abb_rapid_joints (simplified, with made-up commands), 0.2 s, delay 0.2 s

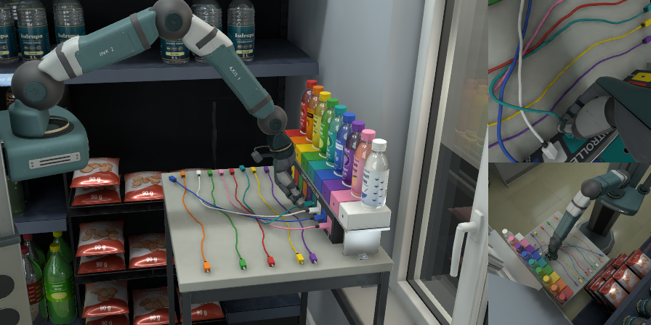R joints 18 59 84 18 -105, 647 -224 39, 22 -68 -70, 24 73 -64, 0, tips 16 40 125, 17 56 126, 7 44 65. Torso joints 733. Base. Camera -174 -1384 752, 45 80 -39, 87 -48 1
MoveAbsJ [17.5,58.6,83.8,18.1,-105.0], v10, fine, tool0;
g_MoveTo 0.0;
Set_thumb [16.4,40.1,124.9];
Set_index [16.6,56.0,126.0];
Set_middle [6.8,43.8,65.0];
Set_torso [732.5];
Set_base [0.0,0.0,0.0];

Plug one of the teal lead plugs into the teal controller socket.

MoveAbsJ [17.4,59.1,81.9,19.3,-105.0], v40, fine, tool0;
Set_thumb [17.9,65.9,113.8];
Set_index [20.6,31.3,114.5];
Set_middle [6.8,44.8,62.9];
